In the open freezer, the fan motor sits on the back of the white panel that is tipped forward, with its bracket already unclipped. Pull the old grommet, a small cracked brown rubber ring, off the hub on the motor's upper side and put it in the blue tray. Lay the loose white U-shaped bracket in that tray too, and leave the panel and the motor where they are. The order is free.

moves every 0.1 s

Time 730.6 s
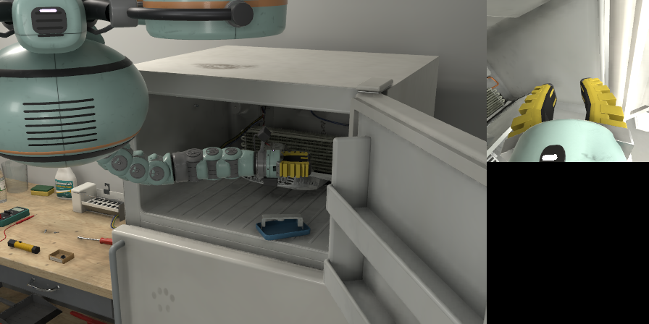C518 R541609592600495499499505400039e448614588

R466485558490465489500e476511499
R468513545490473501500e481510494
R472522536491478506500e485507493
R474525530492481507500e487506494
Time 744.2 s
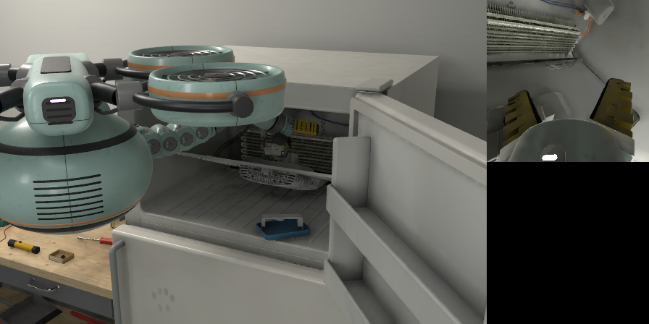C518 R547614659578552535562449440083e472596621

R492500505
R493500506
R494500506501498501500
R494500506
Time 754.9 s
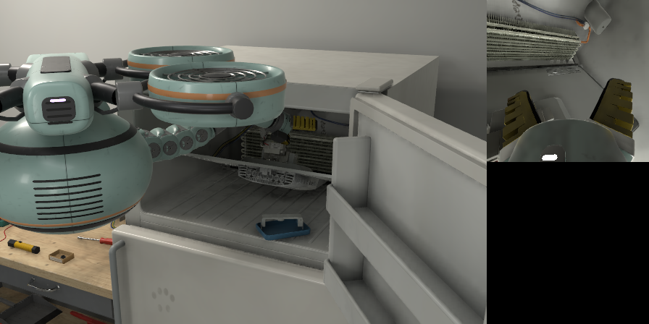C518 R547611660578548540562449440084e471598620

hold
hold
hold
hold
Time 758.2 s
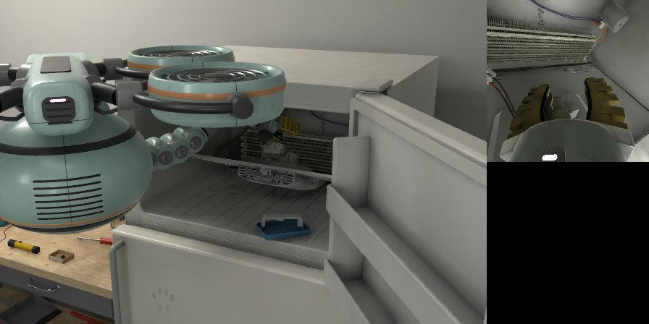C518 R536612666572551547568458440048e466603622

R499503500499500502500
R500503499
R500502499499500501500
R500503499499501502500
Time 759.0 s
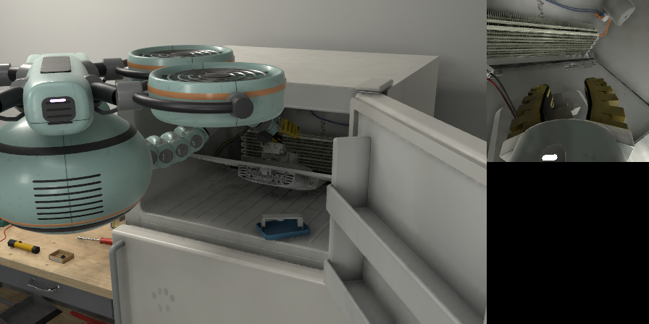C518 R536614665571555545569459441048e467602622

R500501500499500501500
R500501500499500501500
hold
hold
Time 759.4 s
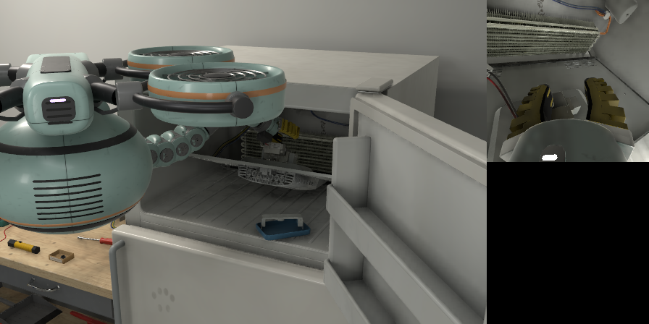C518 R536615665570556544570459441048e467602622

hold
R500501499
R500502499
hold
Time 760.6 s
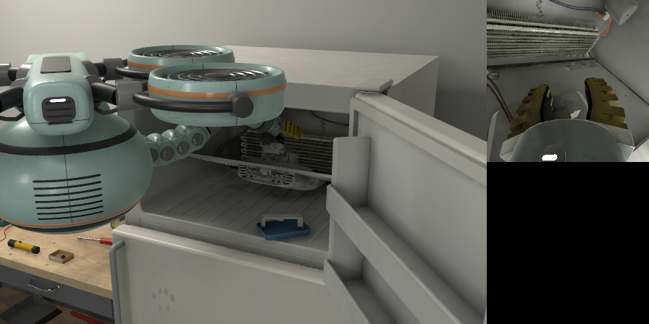C518 R538615666570555545569459441048e468601622

R505502500
R505502499
R505502498
R506502497
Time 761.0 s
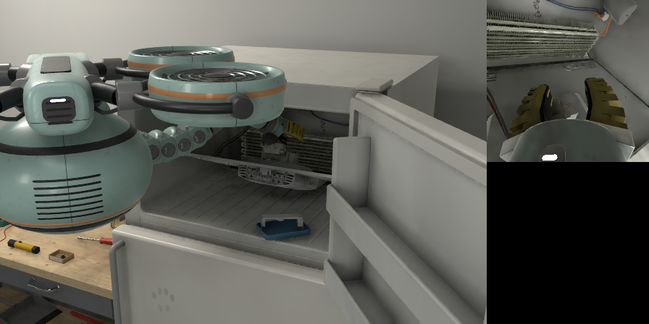C518 R540616666570555545570460441049e469599622

R506502497
R506501496
R505501496
R505501496
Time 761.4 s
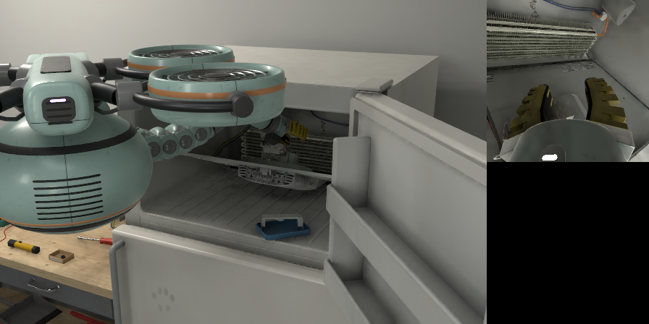C518 R542615665570555545570460441049e471598621

R504501497
R502501497500500499500
R500501499
R500501500500500499500
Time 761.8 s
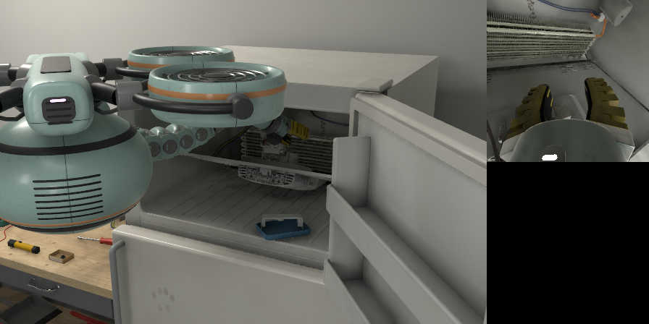C518 R543615664571554545569459440048e471597621

R500500500500499499500
R500499501501499498500
R500498501501500498480
R499496501501500497500
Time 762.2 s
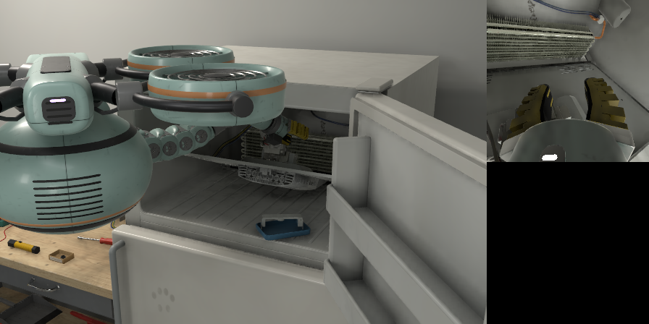C518 R542615664572552546569459440048e471598620

R499494502502499497500
R498496504503499499500
R496498505503500501500
R494502507503501503500
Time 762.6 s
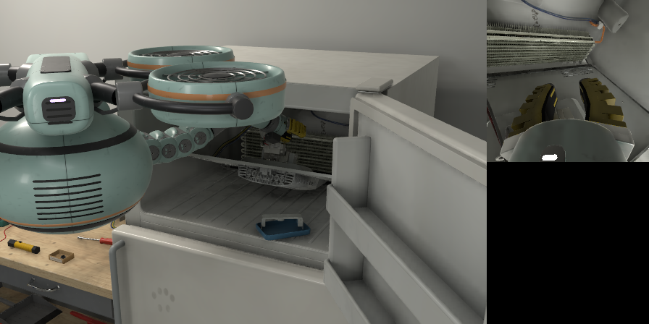C518 R541613666572550548568460439032e470600621

R493505508502502505500
R493506509502502507500
R493506509502501507500
R492505509502501507500
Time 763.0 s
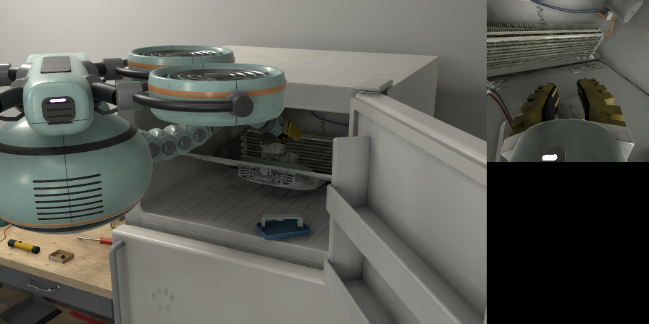C518 R538616670568555548570469436030e469599623

R492505508502502507500
R493504509502502506500
R494504508501501505500
R496503505
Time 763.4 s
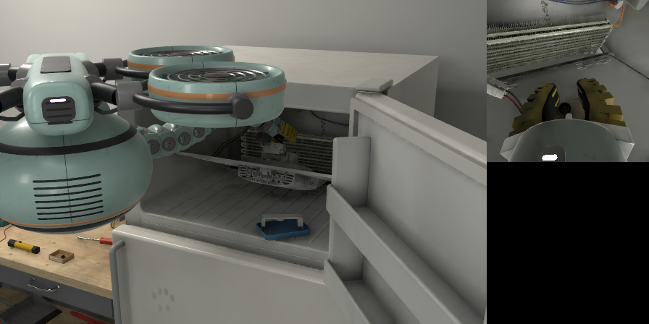C518 R535617673564559548571476434030e469597625

R498502502500500502500
hold
hold
hold
hold
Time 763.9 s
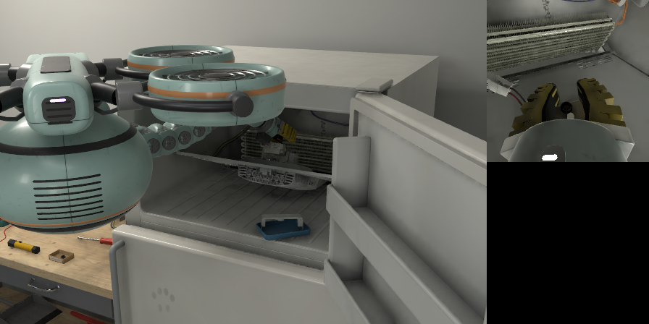C518 R535618673563560548572477434030e469596626

hold
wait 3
R499501500501500501496
R498502500502500502500
R498502500503499502500
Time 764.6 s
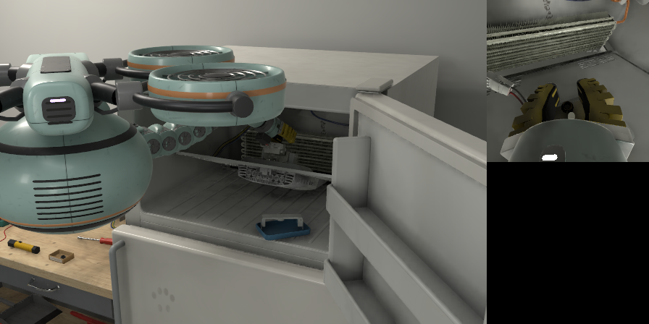C518 R535618673562560550573479435029e469596625

R497502500503499503500
R497503499502499503500
R497503500502499502500
R497504499501500502500
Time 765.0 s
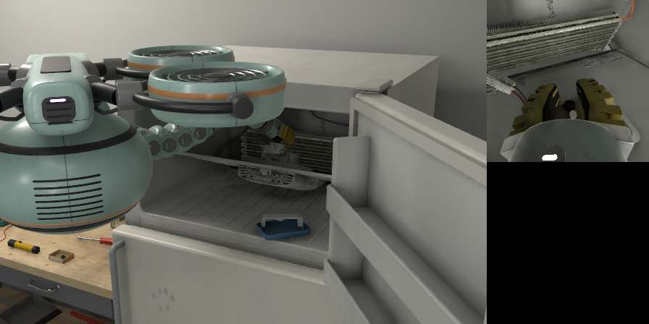C518 R534619673559561553575484435028e470597623

R497504499500500503500
R498504499
R498504498499500502500
R498506498498501502500
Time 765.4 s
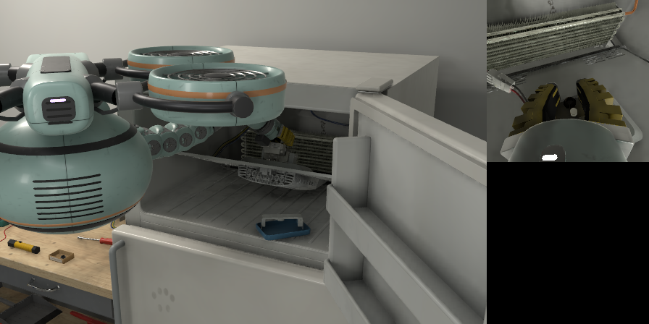C518 R533620672557563553575486436028e470597623

R498505498498501502500
R498505499
R499505499499501501500
hold
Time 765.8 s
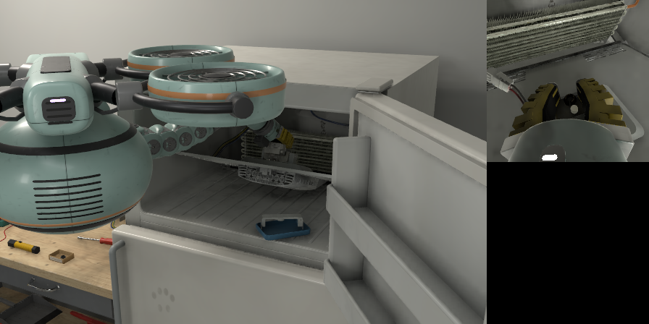C518 R533621672556565551575487435028e470596623

hold
hold
R501502500500500499485
hold
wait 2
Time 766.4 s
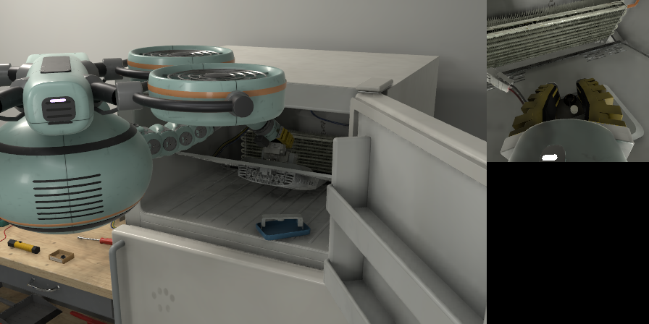C518 R533621672556565551575486435028e470596623

hold
hold
hold
hold
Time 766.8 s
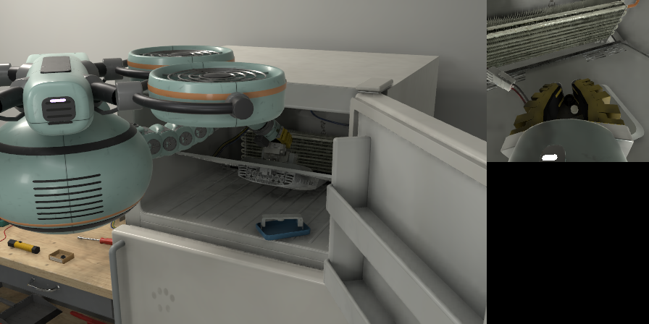C518 R533621672556565551575486435015e470596623

hold
hold
R501502499500500500494
hold
R501502499500500499494
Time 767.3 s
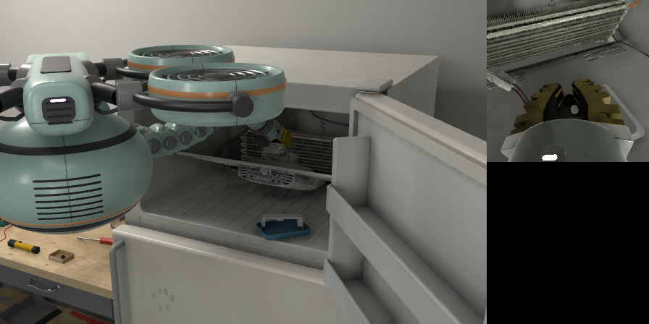C518 R533621672555566551575487436015e470596623

hold
hold
hold
hold
hold
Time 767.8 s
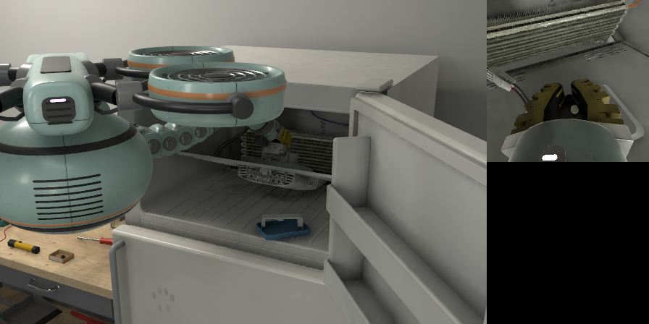C518 R533621672556565551575486436012e470596623

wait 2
R501501499500500499497
R501500500
R501500500501500499500
R501499500501500498500
R501499500501500498500
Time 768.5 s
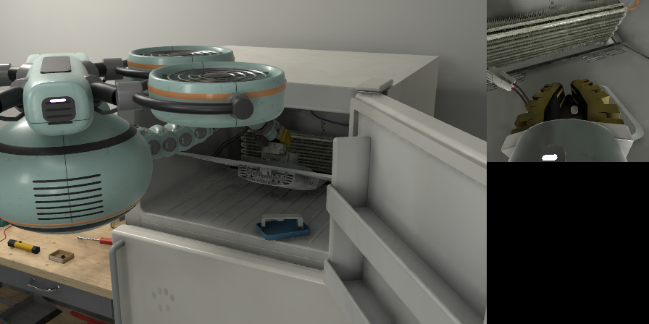C518 R533621672556564552575486436011e470597623

R501499501
R501499501501500499500
R501498501
R501499500501500499500
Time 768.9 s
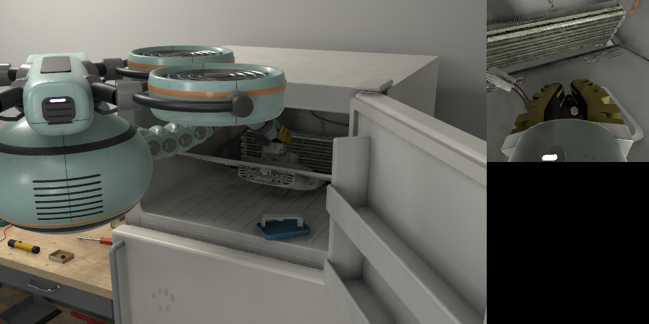C518 R533620673557563553575486436011e470597623

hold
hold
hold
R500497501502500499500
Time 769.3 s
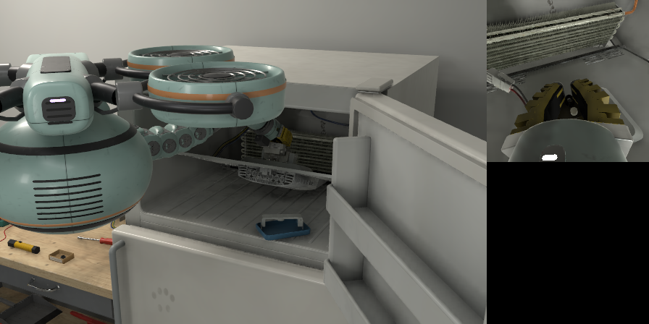C518 R533620672557562553575486436011e470597623

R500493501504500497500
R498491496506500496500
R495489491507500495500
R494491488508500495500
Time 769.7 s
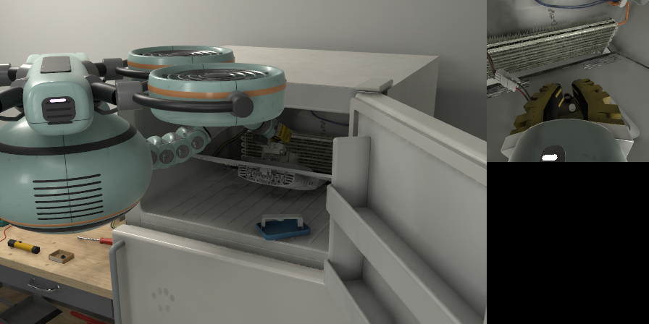C518 R531616670561554558574487434013e468603621

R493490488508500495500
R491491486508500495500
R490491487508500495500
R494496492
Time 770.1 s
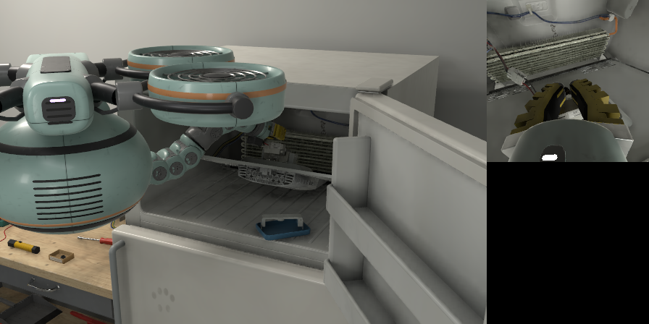C518 R527612664564543563573489433009e464612615

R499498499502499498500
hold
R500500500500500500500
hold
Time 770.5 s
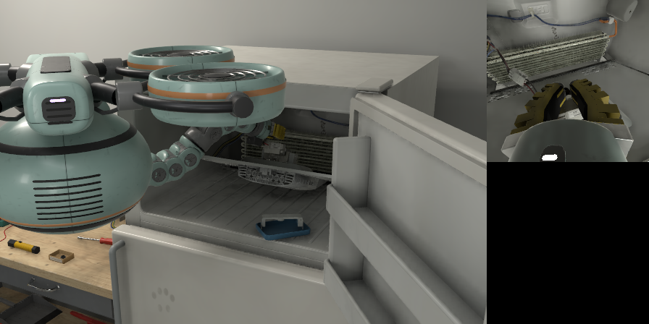C518 R528612665564542564574489433009e464613615

R500500500
hold
R502501502499499501516
R504503506497498502500
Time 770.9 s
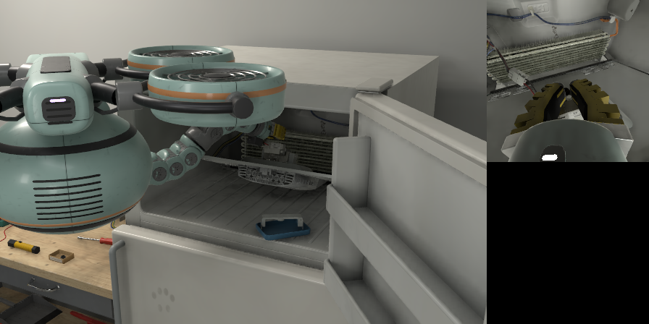C518 R528612665563543564574489434009e465612615

R506505509496498503500
R506505510496497503500
R507505510496497503500
R506507509496497504500
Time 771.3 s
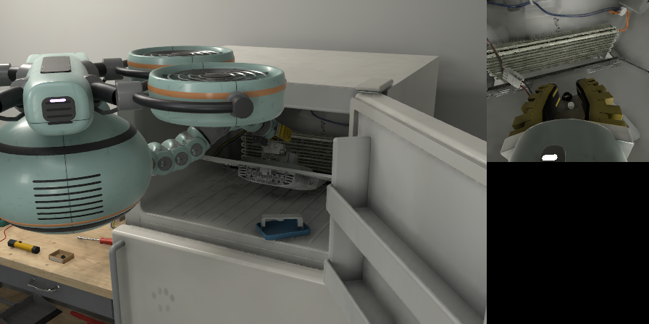C518 R531615670559550564577489438027e468606617

R506506509495497504500
R506507508495498504500
R505507508496499503500
R503509507496500503500
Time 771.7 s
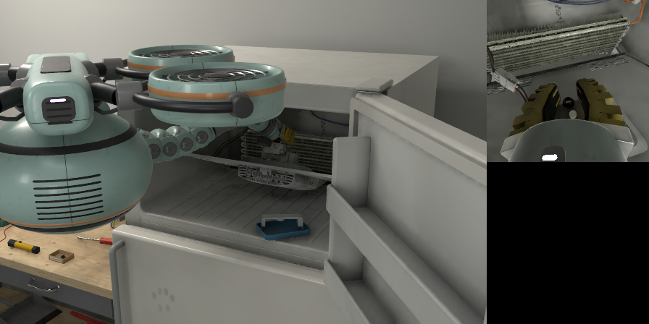C518 R534619673554557562580489440027e471599619

R502506505
R501503503
hold
hold
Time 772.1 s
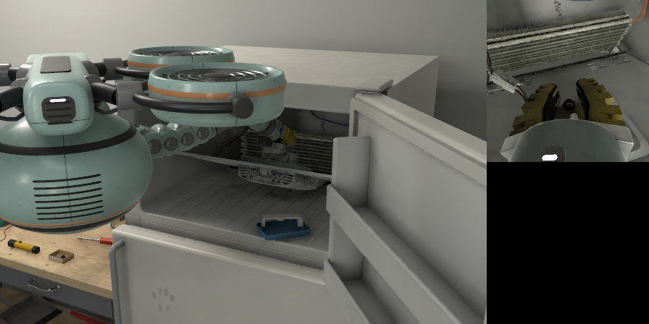C518 R534620674554559561579489440027e472596620

hold
R500502501499500500500
R499503501498500501500
R499503501498500501500
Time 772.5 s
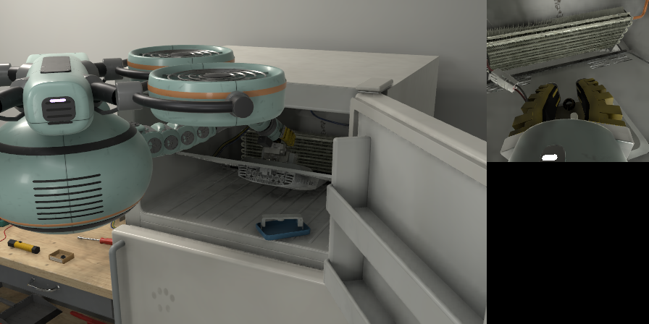C518 R534620674553560560580489440027e472595621

R499503500498501501500
R499503500498501501500
R499504501498501500500
R499504500498500500500
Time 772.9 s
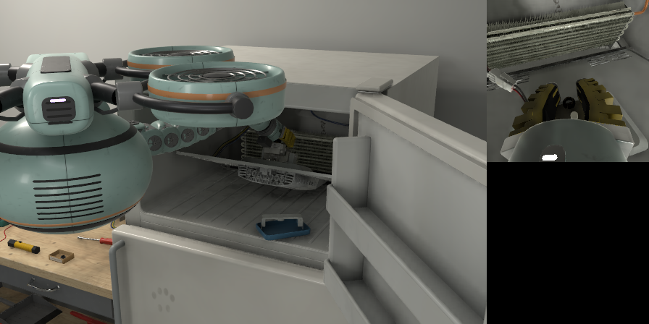C518 R534621674553563557579488440027e472594622

R498504500498500501500
R499504500
R499505500
R499504499500501500500
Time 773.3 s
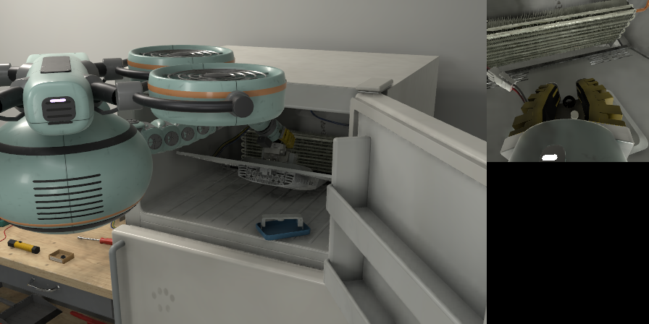C518 R533622674552564556579488441027e472593622

hold
R499503500
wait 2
R499503500499502500500
R499503500498503500500
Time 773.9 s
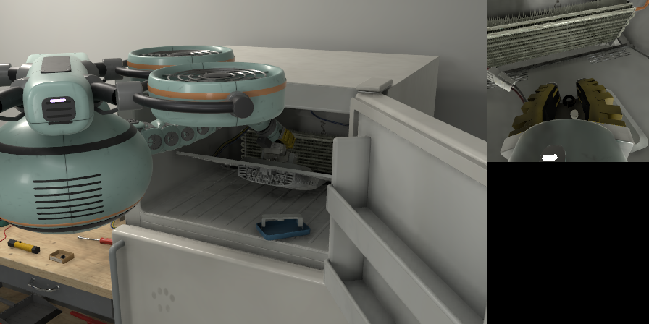C518 R533622673552565555579488440027e472593622

R499502501498503499500
R499502501498503499500
R499502501499503500500
hold
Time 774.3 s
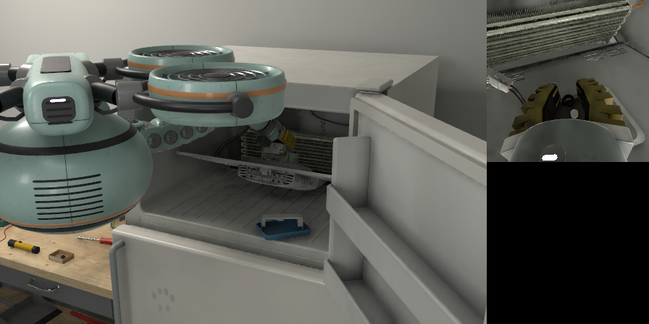C518 R534622673554566551577486437027e471593624

hold
hold
R498502501499501500483
hold
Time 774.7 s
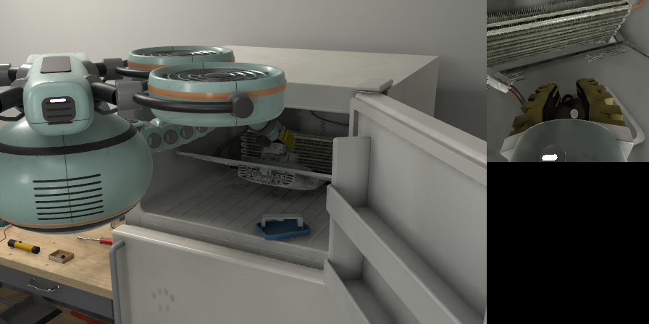C518 R534622673554567551577485437027e471593624

hold
R499502501
hold
hold
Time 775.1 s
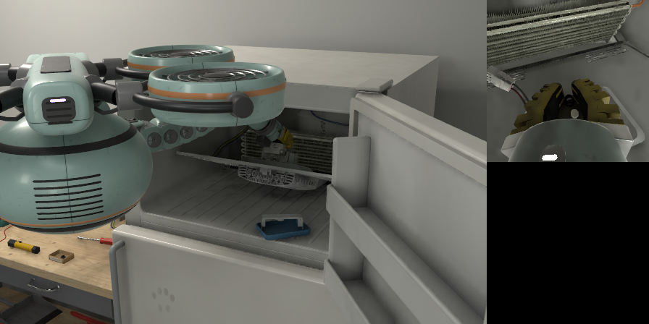C518 R534622673554567551577486437014e471592624

hold
R499502501
R499502501500501500497
R499502501500501500506
Re495503507
R499500501
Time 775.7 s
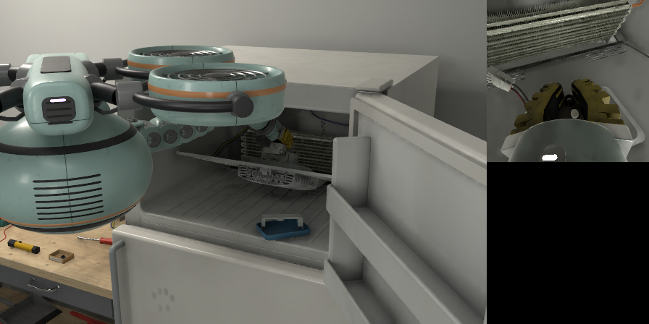C518 R533622673554567551577486438014e471592625

R499498501501501499500
R500495500502501498500
R500492500504500497500
R499490498505500497500
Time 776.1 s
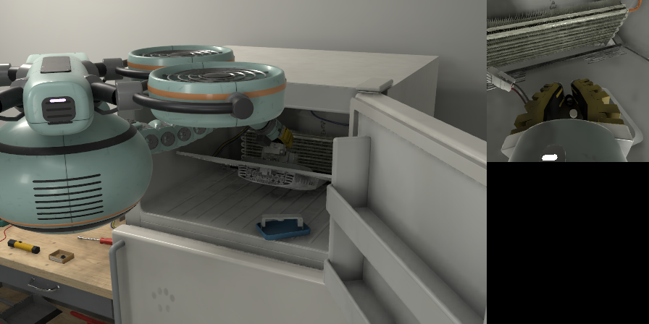C518 R534620673556564553576485437013e470595625

R497490496506500496500
R496490493506501496500
R495492491507501496500
R495491490508501496500
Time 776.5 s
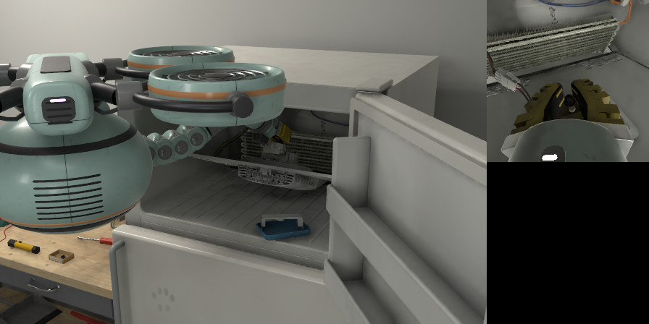C518 R532616670560556558575487435013e468602621

R494492489508500496500
R494492488508500495500
R492492486508500494500
R488492484509500494500
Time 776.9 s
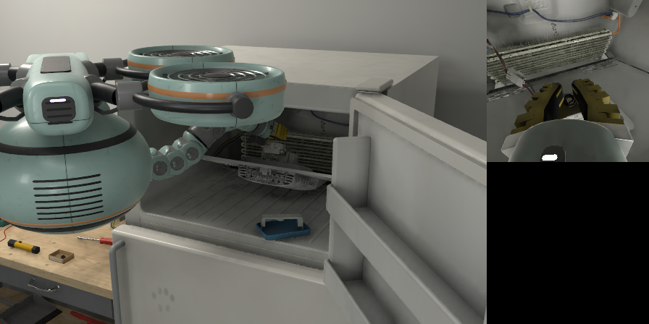C518 R528612665563545563574489434014e465611615

R485492481510499493500
R484497474509501496500e486525481
R486505463508505502500e485523480
R488508454508505505500
